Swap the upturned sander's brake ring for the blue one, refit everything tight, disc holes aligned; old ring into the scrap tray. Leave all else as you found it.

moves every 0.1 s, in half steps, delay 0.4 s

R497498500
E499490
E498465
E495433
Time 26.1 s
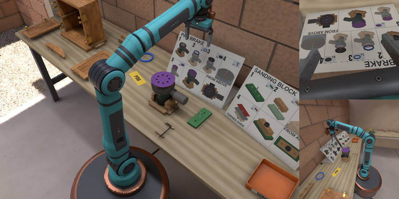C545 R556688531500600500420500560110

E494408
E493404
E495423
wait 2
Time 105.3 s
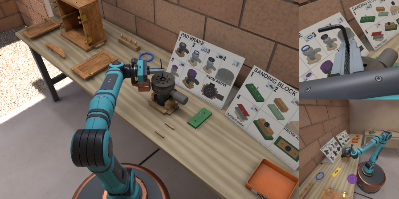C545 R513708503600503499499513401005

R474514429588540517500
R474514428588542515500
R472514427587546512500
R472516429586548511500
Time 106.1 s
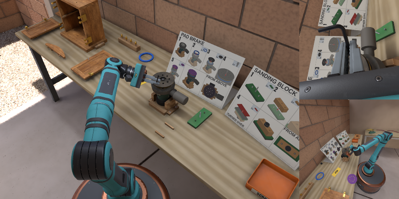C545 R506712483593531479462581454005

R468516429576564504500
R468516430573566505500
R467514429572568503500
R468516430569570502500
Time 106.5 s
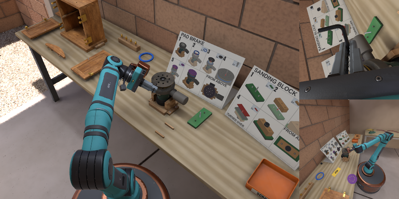C545 R502715472583547470452588505005

R472520434565574500500
R485530448563576501500
R499542467559580500500
R511552484556580500500
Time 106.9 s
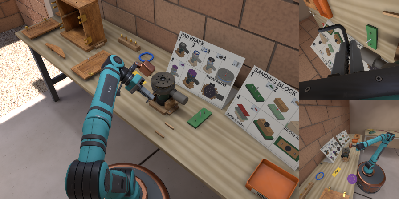C545 R497717461570562465461575554005

R519556495553582497500
R522558499552584497500
R522558501550584495500
R523556502548586496500
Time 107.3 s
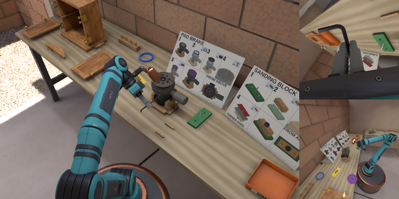C545 R495722453555575462491550586005

R524556503544586495500
R523554503542588496500
R523554504541590496500
R522552504538590495500
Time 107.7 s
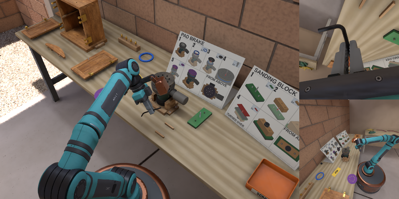C545 R498732452539584463532525591005

R522552504537592496500
R523550504535592496500
R524550504533592498500
R522548504532592498500
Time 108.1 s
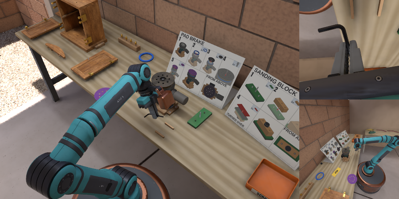C545 R502741453524592469572504569005

R524548504530594500500
R523546505529594500500
R524546506528594500500
R522546505526594501500
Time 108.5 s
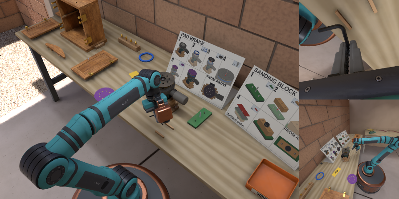C545 R505749454513597478596494526005

R523544504525590501500
R520540504522582503500
R518538505519570502500
R513548502513548502500
